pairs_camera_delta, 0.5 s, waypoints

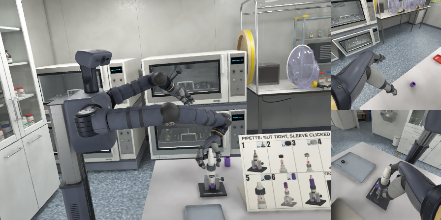R 202 245 1084, 13 96 -23, -99 11 -11, 47, tips 15 15 124, 24 78 125, 6 78 125, -10 41 65, -22 39 59. L 133 -36 1330, 58 81 2, -34 27 -90, 96, tips 15 12 123, 21 -106 124, 4 -106 125, -13 -107 122, -28 -104 102. Base. Camera 1554, -8 -96 -25

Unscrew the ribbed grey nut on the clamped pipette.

R: position x=+0 y=+0 z=+0 rotation rx=+0.0 ry=-0.1 rz=+0.0 grip=-18 thumb thumb_x=+1 thumb_y=+14 thumb_z=-2 index index_x=+0 index_y=-10 index_z=-1 middle middle_x=+0 middle_y=-10 middle_z=-2 ring ring_x=+0 ring_y=+0 ring_z=+0 little little_x=+0 little_y=+0 little_z=-1 | L: position x=+0 y=+0 z=+0 thumb thumb_x=+0 thumb_y=+0 thumb_z=+0 index index_x=+0 index_y=+0 index_z=+0 middle middle_x=+0 middle_y=+0 middle_z=+0 ring ring_x=+0 ring_y=+0 ring_z=+0 | base forward=+0 left=+0 turn_left=+0.0
